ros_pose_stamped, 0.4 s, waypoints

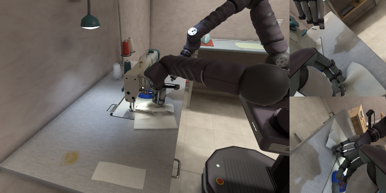R 600 -110 846, 50 0 -87, 0 100 0, 0, tips 17 30 122, 17 53 123, 7 35 80, -9 33 70, -22 32 62. L 624 75 781, 0 -4 -100, -3 100 -4, 0, tips 17 -39 138, 22 -52 141, 4 -46 139, -12 -45 136, -28 -48 121. Camera 510 797 1261, 23 -83 -51, -96 -27 0
right_pose: {position: {x: 0.6001, y: -0.1104, z: 0.8463}, orientation: {x: 0.002, y: 0.966, z: 0.001, w: 0.260}}
right_gripper: {position: 0.0000}
right_thumb: {thumb_x: 0.0167, thumb_y: 0.0304, thumb_z: 0.1217}
right_index: {index_x: 0.0172, index_y: 0.0533, index_z: 0.1228}
right_middle: {middle_x: 0.0070, middle_y: 0.0348, middle_z: 0.0799}
right_ring: {ring_x: -0.0089, ring_y: 0.0325, ring_z: 0.0698}
right_little: {little_x: -0.0225, little_y: 0.0317, little_z: 0.0624}
left_pose: {position: {x: 0.6239, y: 0.0747, z: 0.7807}, orientation: {x: -0.017, y: 1.000, z: -0.019, w: 0.002}}
left_gripper: {position: 0.0000}
left_thumb: {thumb_x: 0.0165, thumb_y: -0.0395, thumb_z: 0.1377}
left_index: {index_x: 0.0216, index_y: -0.0520, index_z: 0.1407}
left_middle: {middle_x: 0.0045, middle_y: -0.0465, middle_z: 0.1385}
left_ring: {ring_x: -0.0122, ring_y: -0.0451, ring_z: 0.1357}
left_little: {little_x: -0.0276, little_y: -0.0479, little_z: 0.1206}

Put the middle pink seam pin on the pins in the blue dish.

right_pose: {position: {x: 0.5997, y: -0.1102, z: 0.8467}, orientation: {x: 0.002, y: 0.966, z: 0.000, w: 0.260}}
right_gripper: {position: 0.0003}
right_thumb: {thumb_x: 0.0167, thumb_y: 0.0302, thumb_z: 0.1218}
right_index: {index_x: 0.0172, index_y: 0.0532, index_z: 0.1228}
right_middle: {middle_x: 0.0069, middle_y: 0.0351, middle_z: 0.0796}
right_ring: {ring_x: -0.0095, ring_y: 0.0325, ring_z: 0.0691}
left_pose: {position: {x: 0.6072, y: 0.1200, z: 0.8402}, orientation: {x: 0.011, y: 0.987, z: -0.160, w: -0.002}}
left_thumb: {thumb_x: 0.0185, thumb_y: -0.0646, thumb_z: 0.1268}
left_index: {index_x: 0.0186, index_y: -0.0335, index_z: 0.1327}
left_middle: {middle_x: 0.0044, middle_y: -0.0405, middle_z: 0.1366}
left_ring: {ring_x: -0.0121, ring_y: -0.0445, ring_z: 0.1357}
left_little: {little_x: -0.0277, little_y: -0.0467, little_z: 0.1206}
